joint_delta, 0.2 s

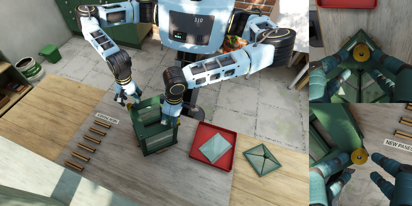R joints 103 43 -102 102 -81 85 -46, 476 -163 221, 0 0 -100, 23 -97 0, 34, tips 19 -25 131, 19 25 131, -19 25 131, -19 -25 131. L joints 108 17 -109 83 -71 79 59, 501 41 222, -1 0 -100, 100 -3 -1, 35, tips 19 25 131, 19 -26 131, -19 -25 131, -19 24 131. Torso joints 774. Camera 846 125 810, -54 -25 -80, -35 93 -5

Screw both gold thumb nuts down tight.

R482511519486488513080500i500500500m500500500r500500500 L518487468474525481878500t500500500i500500500m500501500r500500500
